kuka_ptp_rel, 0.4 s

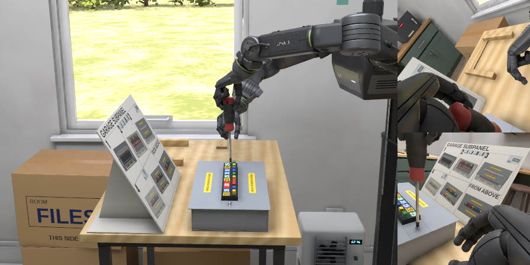R joints 62 41 -85 108 35 -32 79, 511 10 115, -3 59 -81, 94 28 17, 18, tips 13 24 104, 20 54 105, 5 55 105, -8 34 56, -18 33 50. L joints 115 48 -117 105 95 -43 14, 545 142 244, 0 1 -100, -74 67 1, 26, tips 12 -20 104, 20 -58 105, 5 -58 105, -8 -36 47, -18 -35 43. Torso joints 751. Base. Camera 861 1698 619, -14 -95 -27, -99 15 -1

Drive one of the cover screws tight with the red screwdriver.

R: PTP_REL {A1 -0.06, A2 0.08, A3 0.06, A4 0.17, A5 -0.12, A6 -0.07, A7 0.07}
R: GRIP(18.0)
L: PTP_REL {A1 -12.23, A2 -8.68, A3 15.45, A4 -20.72, A5 18.96, A6 -27.04, A7 -51.48}
L: GRIP(11.0)
